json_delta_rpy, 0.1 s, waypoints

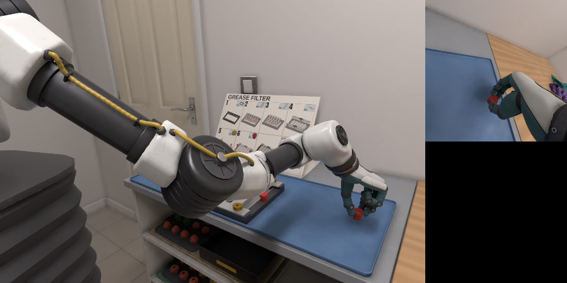R 427 -676 902, 0 0 -100, 52 -85 0, 15, tips 15 31 124, 24 62 125, 6 61 126, -10 40 61, -21 40 55. Base. Camera -228 -583 1284, 88 37 -30, 36 -93 -7

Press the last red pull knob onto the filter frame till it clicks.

{"arm": {"position": {"x": 13.5, "y": 45.7, "z": 27.9}, "rotation": {"roll": 0.0, "pitch": 0.0, "yaw": 11.0}, "grip": 0.01, "thumb": {"thumb_x": 0.9, "thumb_y": 13.2, "thumb_z": -3.9}, "index": {"index_x": -1.0, "index_y": -5.8, "index_z": -1.8}, "middle": {"middle_x": -0.3, "middle_y": -6.7, "middle_z": -2.5}, "ring": {"ring_x": 0.1, "ring_y": 0.9, "ring_z": -3.4}, "little": {"little_x": -0.2, "little_y": 0.6, "little_z": -2.3}}, "base": {"forward": 0.1, "left": -0.3, "turn_left": 0.0}}
